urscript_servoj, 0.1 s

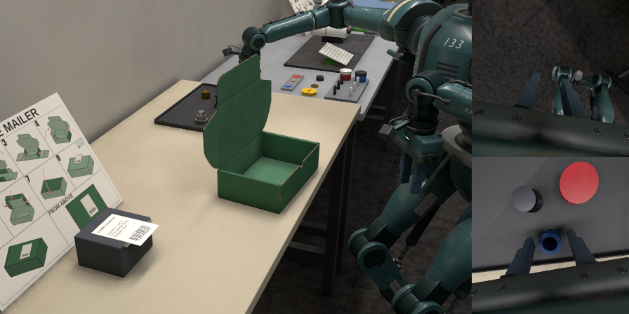R joints 74 80 -85 86 80 -69 45, 459 -541 36, 19 -11 -98, -59 -81 -2, 53. L joints 86 73 -77 132 94 -97 58, 333 276 143, 1 0 -100, -1 -100 0, 34. Torso joints 338. Base. Camera 973 1184 752, -25 -85 -46, -96 28 -1
servoj([1.2989, 1.3879, -1.4837, 1.4971, 1.3917, -1.2111, 0.7794]) # right
rq_move(133) # right
servoj([1.5042, 1.2725, -1.3500, 2.2995, 1.6470, -1.6974, 1.0200]) # left
rq_move(176) # left
set_torso([0.338])
set_base([0.000, 0.000, 0.0000])

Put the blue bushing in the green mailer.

servoj([1.2706, 1.3802, -1.4935, 1.4878, 1.3863, -1.1713, 0.7847]) # right
rq_move(136) # right
set_base([0.000, 0.000, -0.0001])
